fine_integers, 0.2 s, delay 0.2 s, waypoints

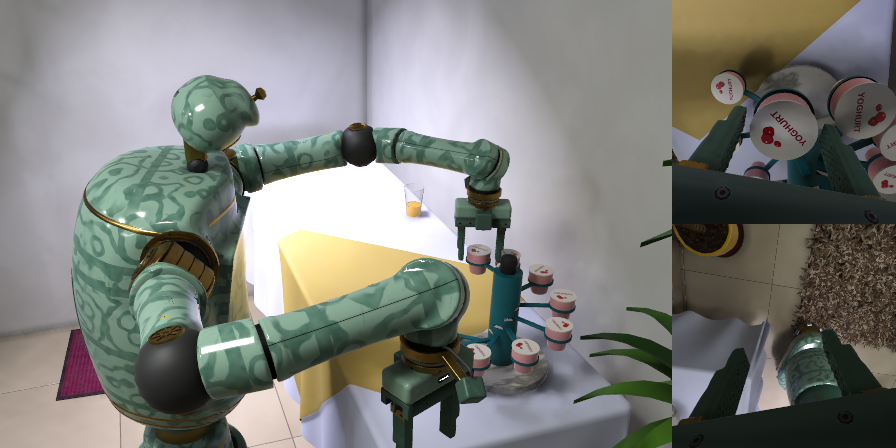R 418 -448 310, 0 -2 -100, -79 -62 1, 66. L 614 194 228, 0 -1 -100, 99 -12 0, 66. Base. Camera 314 -1125 928, 0 90 -43, 100 -1 -2
41820,-44819,31028,28118,-13670,192,6608,61363,19448,22755,23488,20804,-67,6597,0,0,0

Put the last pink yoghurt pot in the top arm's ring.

41864,-44799,31045,28150,-13610,266,6608,61377,19401,24264,23468,20839,-40,6597,-15,-20,-4
